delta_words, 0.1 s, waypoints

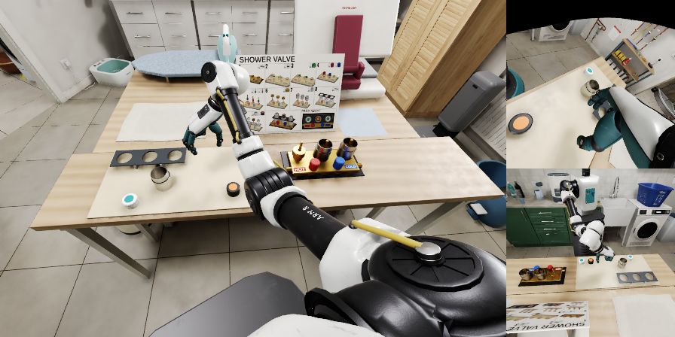R -137 493 485, 0 100 0, -92 0 -38, 64, tips 15 8 124, 23 86 125, 6 86 125, -10 40 66, -21 39 60. Base. Camera 630, 2 78 63, 100 -2 0

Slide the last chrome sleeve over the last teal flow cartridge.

R left 100 near 40 ccw 5 open 1t500500500i500500500m500500500l499500499 B500500500
